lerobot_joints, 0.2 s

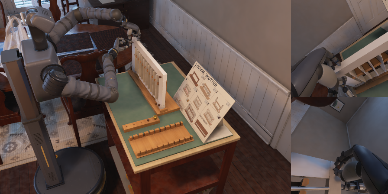R joints 55 -1 -73 86 -39 -40 11, 609 208 275, 100 4 -2, -3 94 34, 6, tips 15 37 124, 23 57 125, 6 58 125, -10 43 56, -22 41 51. L joints 106 39 -91 92 71 -75 57, 634 161 318, 5 -1 -100, -100 0 -5, 19, tips 15 -23 124, 15 -72 125, 6 -43 75, -10 -40 66, -21 -39 59. Torso joints 733. Base. Camera 47 -1435 1191, 30 72 -63, 92 -39 -1
{"right_j1.pos": 55.4, "right_j2.pos": -1.2, "right_j3.pos": -73.3, "right_j4.pos": 86.4, "right_j5.pos": -38.9, "right_j6.pos": -40.0, "right_j7.pos": 10.7, "right_grip.pos": 6, "right_thumb_x.pos": 15.2, "right_thumb_y.pos": 36.5, "right_thumb_z.pos": 124.3, "right_index_x.pos": 23.1, "right_index_y.pos": 56.8, "right_index_z.pos": 124.8, "right_middle_x.pos": 6.5, "right_middle_y.pos": 58.2, "right_middle_z.pos": 125.0, "right_ring_x.pos": -9.9, "right_ring_y.pos": 43.2, "right_ring_z.pos": 55.7, "right_little_x.pos": -22.0, "right_little_y.pos": 41.5, "right_little_z.pos": 50.8, "left_j1.pos": 105.8, "left_j2.pos": 38.6, "left_j3.pos": -91.1, "left_j4.pos": 92.1, "left_j5.pos": 70.5, "left_j6.pos": -74.8, "left_j7.pos": 56.5, "left_grip.pos": 20, "left_thumb_x.pos": 15.0, "left_thumb_y.pos": -23.2, "left_thumb_z.pos": 124.4, "left_index_x.pos": 15.0, "left_index_y.pos": -71.5, "left_index_z.pos": 125.4, "left_middle_x.pos": 6.1, "left_middle_y.pos": -43.5, "left_middle_z.pos": 74.5, "left_ring_x.pos": -10.0, "left_ring_y.pos": -40.3, "left_ring_z.pos": 65.9, "left_little_x.pos": -21.5, "left_little_y.pos": -39.1, "left_little_z.pos": 59.4, "t1.pos": 733.1, "forward.pos": 0.0, "left.pos": 0.0, "turn_left.pos": 0.0}

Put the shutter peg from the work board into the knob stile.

{"right_j1.pos": 55.7, "right_j2.pos": -1.6, "right_j3.pos": -73.0, "right_j4.pos": 85.0, "right_j5.pos": -39.0, "right_j6.pos": -39.0, "right_j7.pos": 11.2, "right_grip.pos": 0, "right_thumb_x.pos": 14.3, "right_thumb_y.pos": 43.0, "right_thumb_z.pos": 122.2, "right_index_x.pos": 22.8, "right_index_y.pos": 55.6, "right_index_z.pos": 124.4, "right_middle_x.pos": 6.3, "right_middle_y.pos": 53.1, "right_middle_z.pos": 122.9, "right_ring_x.pos": -10.0, "right_ring_y.pos": 43.5, "right_ring_z.pos": 55.5, "right_little_x.pos": -21.6, "right_little_y.pos": 41.5, "right_little_z.pos": 50.8, "left_j1.pos": 104.6, "left_j2.pos": 38.0, "left_j3.pos": -92.0, "left_j4.pos": 90.5, "left_j5.pos": 71.6, "left_j6.pos": -74.9, "left_j7.pos": 55.4, "left_grip.pos": 21, "left_thumb_x.pos": 15.3, "left_thumb_y.pos": -23.6, "left_thumb_z.pos": 124.8, "left_index_x.pos": 14.0, "left_index_y.pos": -72.6, "left_index_z.pos": 126.4, "left_middle_x.pos": 6.1, "left_middle_y.pos": -43.6, "left_middle_z.pos": 73.9, "left_ring_x.pos": -10.0, "left_ring_y.pos": -40.3, "left_ring_z.pos": 66.0, "left_little_x.pos": -21.2, "left_little_y.pos": -39.1, "left_little_z.pos": 59.5, "t1.pos": 732.2, "forward.pos": -0.1, "left.pos": 0.0, "turn_left.pos": 0.0}
